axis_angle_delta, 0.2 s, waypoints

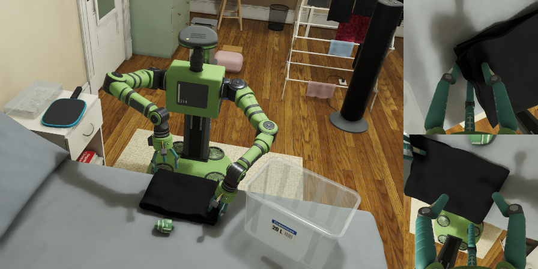R 522 -27 174, 20 17 -97, 77 -64 4, 89. L 594 217 34, 8 -25 -97, 8 -96 25, 47. Camera 1692 280 1222, -80 -11 -58, -18 98 6

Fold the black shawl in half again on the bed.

right position: 0.0 0.0 0.0
left position: 0.0 -0.1 0.0; rotation: -0.53 -0.85 -0.05 0.2
